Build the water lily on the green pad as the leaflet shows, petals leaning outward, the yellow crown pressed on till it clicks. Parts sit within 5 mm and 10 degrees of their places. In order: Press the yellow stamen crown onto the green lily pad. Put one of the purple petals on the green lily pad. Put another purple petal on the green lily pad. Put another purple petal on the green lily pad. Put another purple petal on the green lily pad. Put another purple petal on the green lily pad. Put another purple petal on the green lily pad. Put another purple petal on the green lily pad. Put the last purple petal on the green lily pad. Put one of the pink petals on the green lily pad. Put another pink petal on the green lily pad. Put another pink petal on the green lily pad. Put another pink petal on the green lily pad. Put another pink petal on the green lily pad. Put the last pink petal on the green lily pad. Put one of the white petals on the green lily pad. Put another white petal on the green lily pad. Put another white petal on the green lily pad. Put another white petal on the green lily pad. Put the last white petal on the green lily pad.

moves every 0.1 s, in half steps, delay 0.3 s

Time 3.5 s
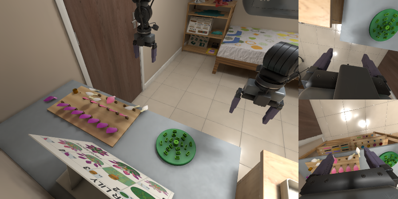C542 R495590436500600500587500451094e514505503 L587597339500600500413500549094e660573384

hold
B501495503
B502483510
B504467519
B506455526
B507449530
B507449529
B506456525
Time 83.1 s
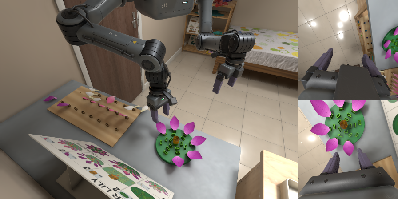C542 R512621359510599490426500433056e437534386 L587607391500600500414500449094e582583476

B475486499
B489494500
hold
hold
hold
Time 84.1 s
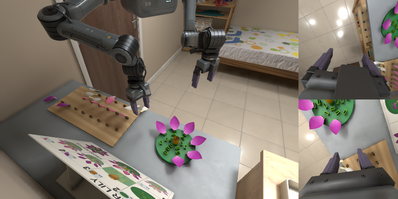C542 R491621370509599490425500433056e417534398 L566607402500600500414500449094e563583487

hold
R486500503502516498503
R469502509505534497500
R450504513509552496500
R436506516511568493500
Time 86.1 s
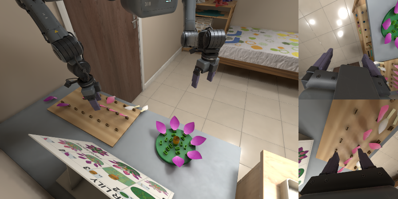C542 R433625384510599504490497599059e384512424 L566607402500600500414500449094e563583487

R423506521514584507500e487484525
R423504521514584507500e492488520
R419504522516586509500
R422504519514586509500
R422504519513584511500
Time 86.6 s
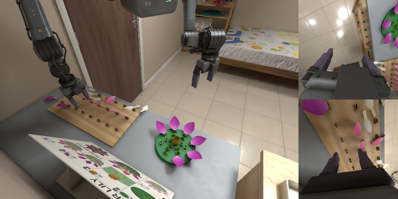C542 R411627390510599509566486573059e380506431 L566607402500600500414500449094e563583487

R423506521515582513500
R424506519515580513500
R434506517511570512500
R448508514508558510500
R464512512508542507500
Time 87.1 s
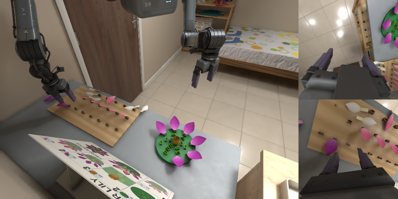C542 R389628395510598515599490500059e379503435 L566607402500600500414500449094e563584487

R477514509505528505500
R489512507
R497510503
R500508500500500500500
R502504500
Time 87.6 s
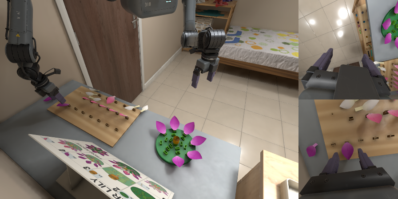C542 R376631399510598518588500452059e379504434 L566607402500600500414500449094e563584487

hold
hold
hold
R503514503
R505528505498500500497
R505532505
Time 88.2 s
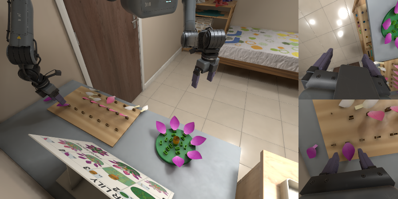C542 R376632399510598518587500451059e379505434 L566607402500600500414500449094e563584487

R503528505
R503526505
R501524504
R502514502500500500497
hold
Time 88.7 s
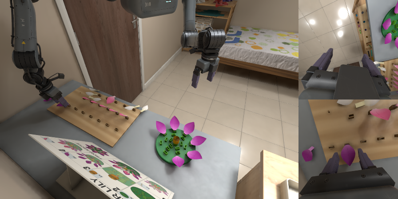C542 R377639400510598517587500451058e380508431 L566607402500600500414500449094e563584487

hold
R498500502500500500497
hold
R500500500500500500497
hold
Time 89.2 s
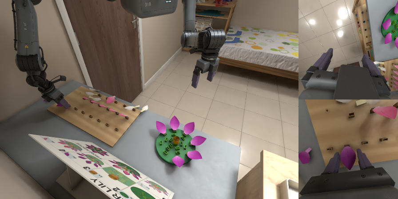C542 R377642401510598517587500451053e380510430 L566607402500600500414500449094e563584487

R500500500500500500497
hold
hold
hold
R500478500
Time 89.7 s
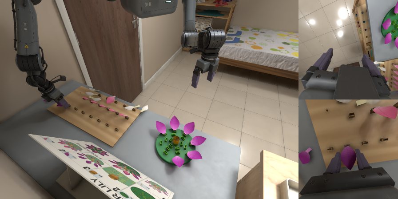C542 R377642401510598517587500451046e380510430 L566607402500600500414500449094e563584487

R504454499500496498500
R518440490497478495500
R539440481494456491500
R559462471492436490500
R572488466489422486500
R578502464489414486500
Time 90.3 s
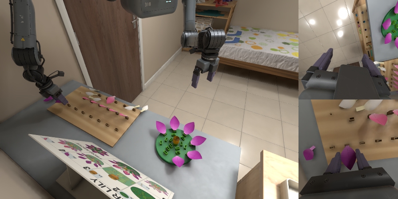C542 R379634400510598517590498457046e379505434 L565607402500600500414500449094e563584487

R576502465489414486500
R576500465489414486500
R574500465487414487500
R576500465487414487500
R576502465487414489500
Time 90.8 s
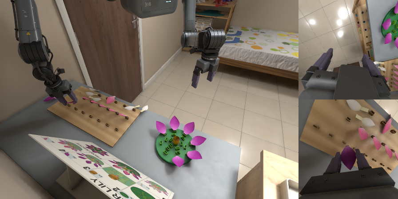C542 R398629392511598515595485529046e380505431 L566607402500600500414500449094e563584487

R576500465487414489500
R576500465487414489500
R576500463485414489500
R576500463486414491500
R576500465486414491500e529532465
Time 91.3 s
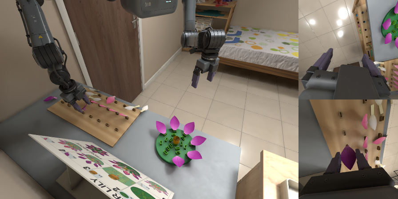C542 R419629382512599512541484590046e384513424 L566607402500600500414500449094e563584487

R576500465486414491500e534528462
R576500463486414491500
R576502465486414493500
R578500464484414493500
R574500465484414493500
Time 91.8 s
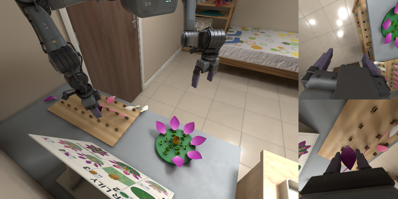C542 R440629372513599509460497592046e391522415 L566607402500600500414500449094e563583487

R574500465484414493500
R574500465485414495500
R576500465485414495500
R576500465485414495500e563508459
R576500465485412497500
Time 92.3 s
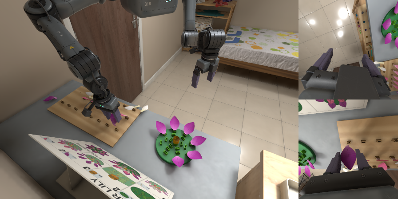C542 R461629363514599506406511532046e403530405 L566607402500600500414500449094e563583487

R576498463485412497500
R576500465485414497500
R574500465485414497500
R574500465483416498500
R573500467483418498500
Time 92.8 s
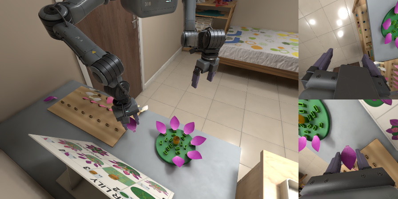C542 R482629353514599503414513451046e421533395 L566607402500600500414500449094e563583487

R563502472487428499500
R552506476489440498500
R535516482492460500500
R518524490494476501500
R508522498
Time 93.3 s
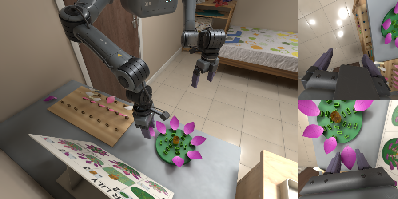C542 R502629344515599500474504404046e441533389 L566607402500600500414500449094e563583487

R502514500
R500506500500500498500
R500502500
hold
hold
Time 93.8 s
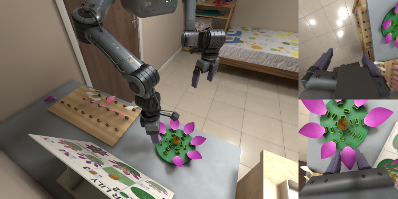C542 R507634342514599499495500400046e449534388 L566607402500600500414500449094e563583487

R500506500
R500514500502502500500
R500518500
R500516500
R500516500
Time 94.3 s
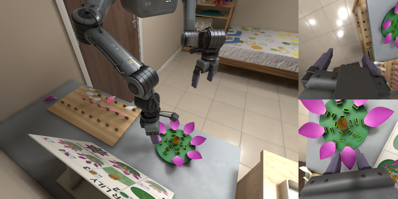C542 R507635342515599499495500400046e448535389 L566607402500600500414500449094e563583487

R500516500
R502510500
hold
R500500500
hold
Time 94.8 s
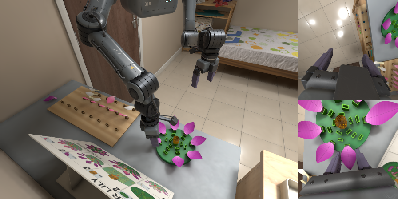C542 R507639342515599500494501400046e451537389 L566607402500600500414500449094e563583487

R500500500500500500510
R500500500
hold
hold
hold
hold
